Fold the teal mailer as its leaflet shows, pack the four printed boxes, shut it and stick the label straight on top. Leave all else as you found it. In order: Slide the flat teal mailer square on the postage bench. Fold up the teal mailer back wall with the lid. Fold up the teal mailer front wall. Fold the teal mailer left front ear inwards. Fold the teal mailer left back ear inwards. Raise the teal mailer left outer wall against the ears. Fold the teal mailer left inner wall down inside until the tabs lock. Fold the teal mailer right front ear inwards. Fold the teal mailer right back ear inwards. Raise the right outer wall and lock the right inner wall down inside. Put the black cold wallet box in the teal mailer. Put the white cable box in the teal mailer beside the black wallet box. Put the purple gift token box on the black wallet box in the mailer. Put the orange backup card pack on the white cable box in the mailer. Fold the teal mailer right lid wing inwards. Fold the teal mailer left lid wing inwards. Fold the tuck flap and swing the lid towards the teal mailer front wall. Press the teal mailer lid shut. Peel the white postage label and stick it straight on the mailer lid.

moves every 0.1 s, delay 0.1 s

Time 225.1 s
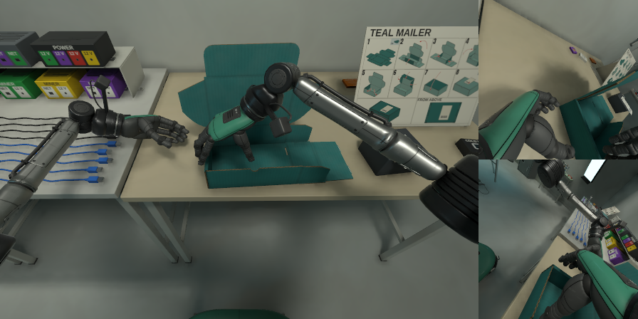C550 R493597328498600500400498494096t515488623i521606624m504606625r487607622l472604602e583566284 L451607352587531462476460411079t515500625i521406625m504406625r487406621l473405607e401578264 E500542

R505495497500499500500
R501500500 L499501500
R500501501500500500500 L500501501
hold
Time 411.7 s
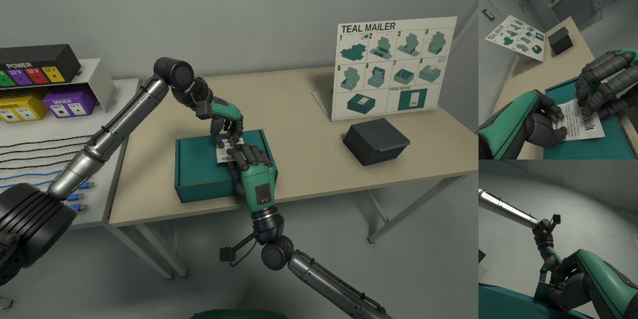C550 R495598328455520587507404526019t516529624i520562625m504563625r487563622l472565610e581602229 L491603346495600492412492454014t515467624i521439625m504438625r488439621l473437610e420577279 E500542

R499500503486500497500
R499499502484500497500
R500498501484500497500e474507468
R500498500484500498500 Lm500495504
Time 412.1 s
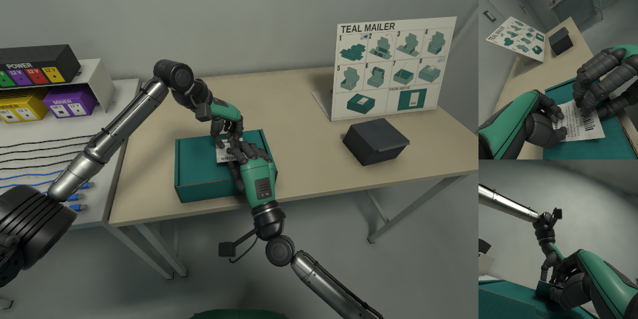C550 R495598328456539581504411545017t515531624i520562625m504563625r487563622l472565610e574605219 L491604347496600493412493454013t515467624i521439625m504439624r488439621l473437610e420577279 E500542

R500497499487500498500
R499499498492499498500
R500501499
hold
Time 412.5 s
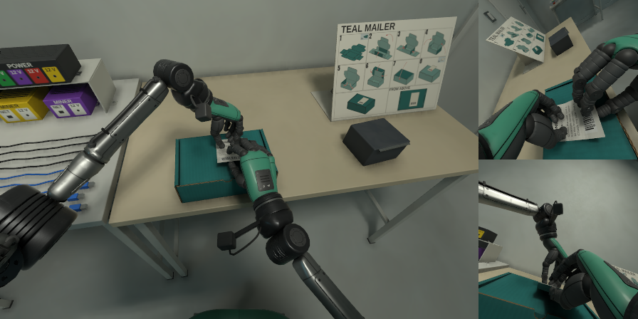C550 R495598327456552573501419558017t515531624i520562625m504563625r487563622l472565610e572605217 L491603347496600493411493454013t515467624i521440625m504439625r488439621l473437610e420577279 E500542

Lm499495504
hold
hold
hold
hold
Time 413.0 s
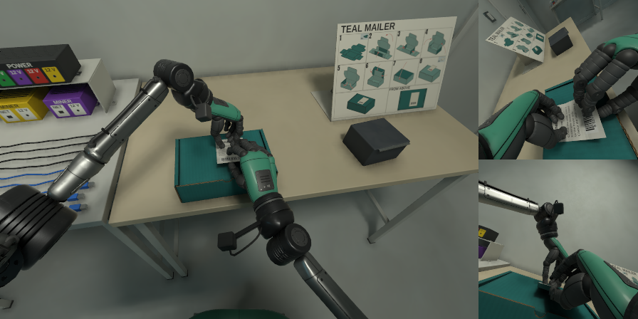C550 R495598327456552573501419558017t515531624i520562625m504563625r487563622l472565610e572605217 L491603346496600493411493454013t515467624i521440625m504439625r488439621l473437610e420577279 E500542

hold
R499501502 Lm500496504
hold
Lm501496505
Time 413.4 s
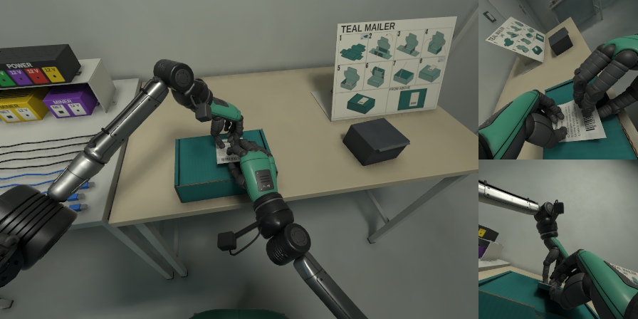C550 R495598327456552573501419558017t515531624i520562625m504563625r487563622l472565610e572605217 L491603347496600493411493454013t515467624i521440625m504439625r488439621l473437610e420577279 E500542

hold
hold
R500500497e497500493 Lm500495504
R501500491e498498487
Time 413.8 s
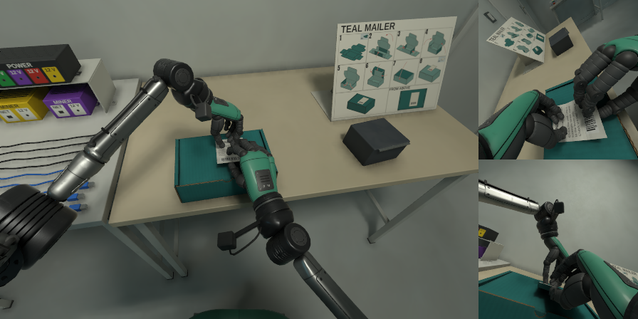C550 R495598327456552573501419558017t515531624i520562625m504563625r487563622l472565610e572605216 L491603347496600493411493454013t515467624i521440625m504440626r488439621l473437610e420577279 E500542

R506499485e505496483 Lm499494503
R513498482
R525496485 L496512499
R538493492
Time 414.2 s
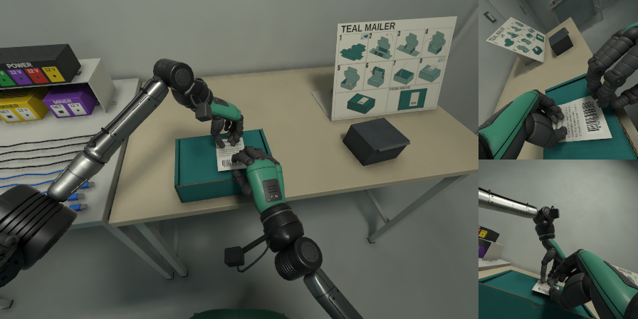C550 R501597320456552573501419558017t515531624i520562625m504563625r487563622l472565610e577602208 L491603347496600493411493454013t515467624i521440625m504439626r488439621l473437610e420577279 E500542

R545492496
R546492497e529479482
R546492497e522479478
R546492497500501500500
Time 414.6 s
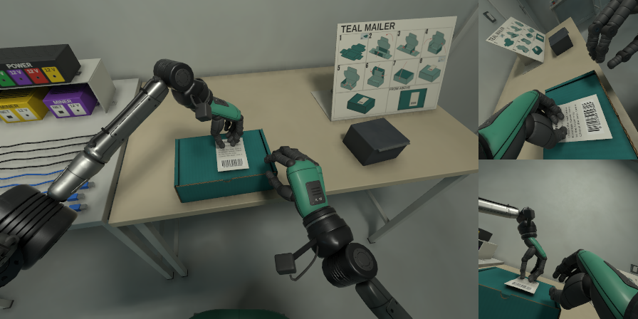C550 R521593318456552573501419558017t515531624i520562625m504563625r487563622l472565610e591593201 L491603347496600493411493454013t515467624i521440625m504440625r488439621l473437610e420577279 E500542

R547492498
R547492498 Lm500494503
R534494498
R515498500
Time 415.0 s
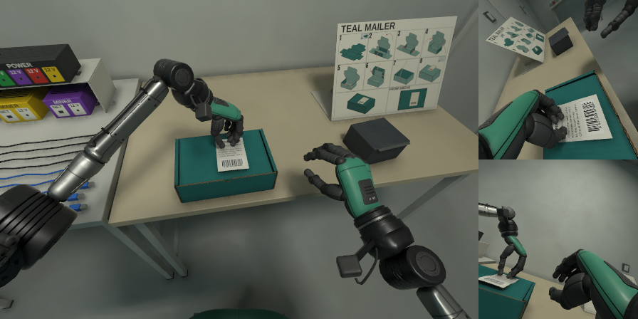C550 R539589316456552573501419558017t515531624i520562625m504563625r487563622l472565610e593586191 L491603347496600493411493454013t515467624i521439625m504440625r488439621l473437610e420577279 E500542

Lm500494504
Lm500494504
hold
R500500501
L496511499497497501500
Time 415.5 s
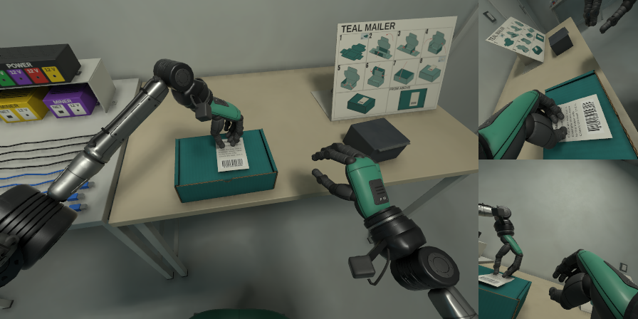C550 R540589316456552573501419558017t515531624i520562625m504563625r487563622l472565610e593586190 L491603347496600493411493454013t515467624i521439625m504439625r488439621l473437610e420577279 E500542

L497511499497496501500
L497511499498496502500
L497511499498497502500
Lm500494505
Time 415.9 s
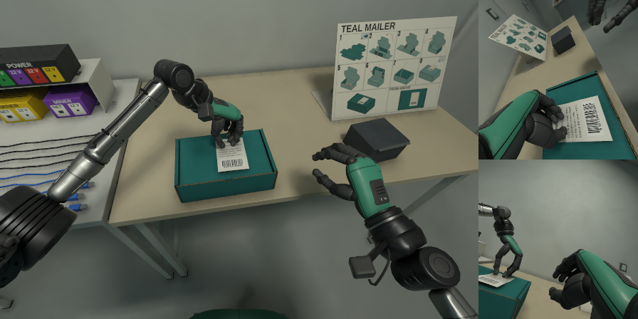C550 R540589316457552573501419558017t515531624i520562625m504563625r487563622l472565610e593586190 L491603347496600493414493450013t515467624i521440625m504439625r488439621l473437610e420578279 E500542

hold
hold
L496510499m499493504
L496506499
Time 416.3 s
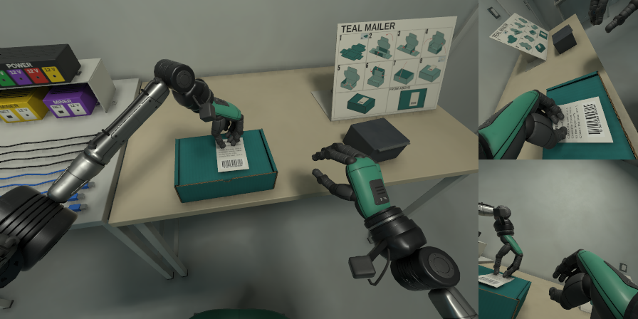C550 R540589316457552574501419558017t515531624i520562625m504563625r487563622l472565610e593586190 L491603347496600493414493450013t515467624i521440625m504440625r488439621l473437610e420578279 E500542

L496500499
L496495499
L498491497
L502492485498502500500m500498500
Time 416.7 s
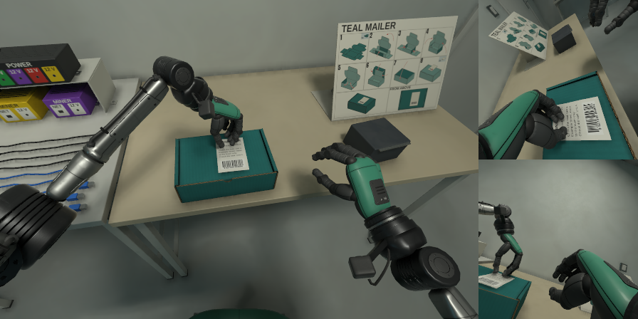C550 R540589316457552573501419558017t515531624i520562625m504563625r487563622l472565610e593585190 L490601345495599491414491450016t515467624i521440625m503434629r488439621l473437610e420577279 E500542

L504496473497504501500m500504497
L503500478m501506497
hold
L500500499m500502499
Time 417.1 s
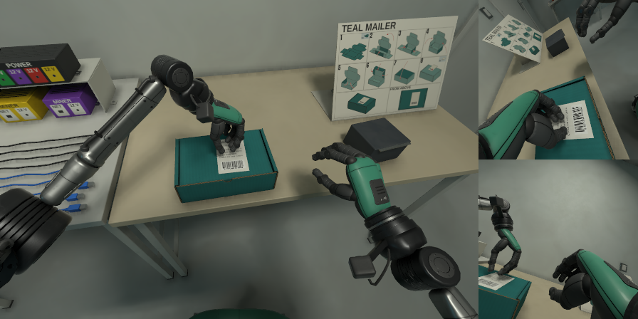C550 R540589316457552573501419558017t515531624i520562625m504563625r487563622l472565610e593585190 L491600338494599489412489453014t515467624i521440625m504438626r488439621l473437610e418578277 E500542

Lm500501499
L501500498
L503501484
L505503471
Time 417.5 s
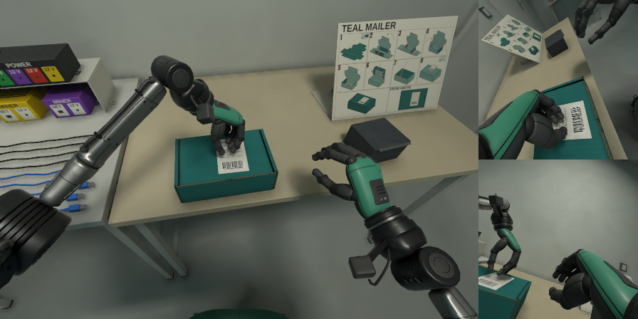C550 R540589316457552573501419558017t515531624i520562625m504563625r487563622l472565610e593585189 L492600337494599489413489453013t515467624i521439625m504440625r488439621l473437610e417579276 E500542

L504505476
L503508488
L501509497
L500508500
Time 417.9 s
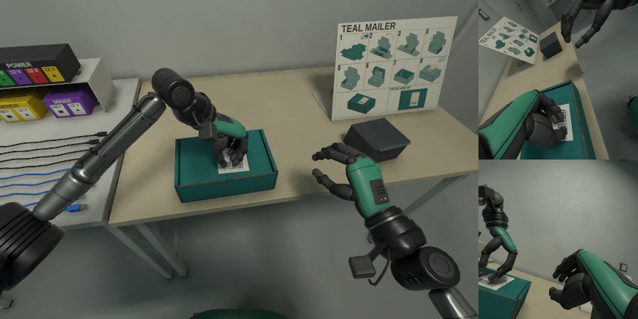C550 R540589316457552573501419558017t515531624i520562625m504563625r487563622l472565610e593586190 L493602328494599489413489453013t515467624i521439625m504440625r488439621l473437610e415582273 E500542

hold
hold
L501502500500499500500
L502502500499497500500
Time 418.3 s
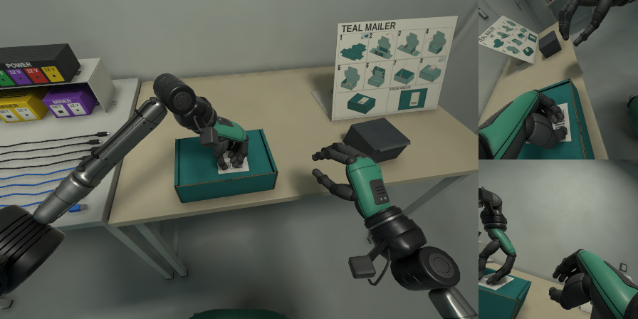C550 R540589316457552573501419558017t515531624i520562625m504563625r487563622l472565610e593586190 L493604329494599489413489453013t515467624i521440625m504440625r488439621l473437610e415582272 E500542

L502502500499496500500m500498501
L502502500500497500500
L502502499500498500500m499497502
Li500498501m499496502
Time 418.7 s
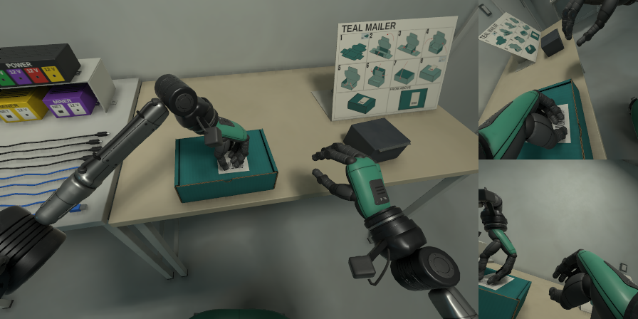C550 R540589316457552573501419558017t515531624i520562625m504563625r487563622l472565610e593586190 L494604329494599488415489449011t515467624i521441625m504441624r488439621l473437610e416582272 E500542

hold
Li500498501m500495503
hold
L501504500i501497501
L501506500m500494502
Lm500494503
L500505500499501500500i500496501m500493503
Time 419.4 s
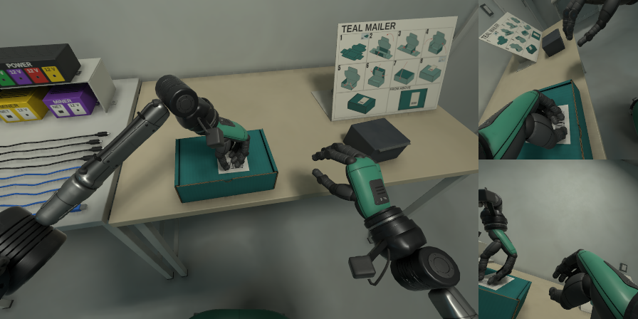C550 R540589316457552573501419558017t515531624i520562625m504563625r487563622l472565610e593586190 L494604329495599489415490448011t515467624i521441625m504442624r488439621l473437610e416582272 E500542

L499498499499504500500m500492503
L500491499499506501500i500495501
L508490501i500499500m500493503
L515494502500502500500i500501499m500501499
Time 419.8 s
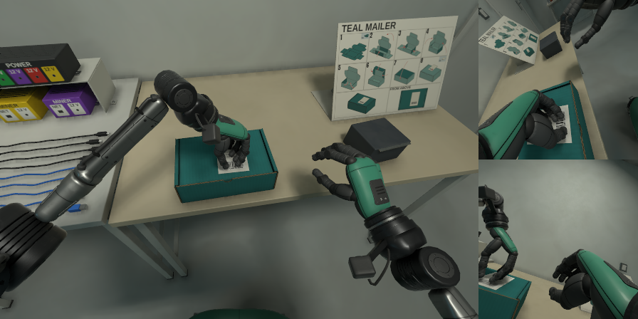C550 R540589316457552573501419559017t515531624i520562625m504563625r487563622l472565610e593585189 L495601328494599488412489453017t515467624i521437626m504434627r488439621l473437610e417581274 E500542

L512501501i500502499m500505498
L504507500
L500511500i500501500
L499511500
